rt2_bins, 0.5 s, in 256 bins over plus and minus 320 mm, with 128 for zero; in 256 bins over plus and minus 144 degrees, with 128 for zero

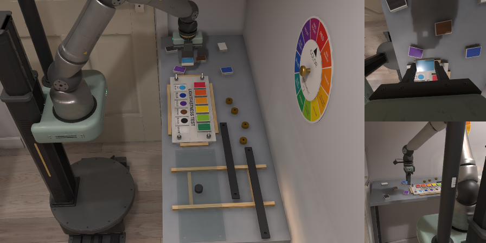R 474 191 80, 0 0 -100, 100 2 0, 47. Base. Camera 406 -1027 1103, 3 66 -75, 100 -4 0

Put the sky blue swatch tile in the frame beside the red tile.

0 115 95 116 128 128 128 169 128 128 128
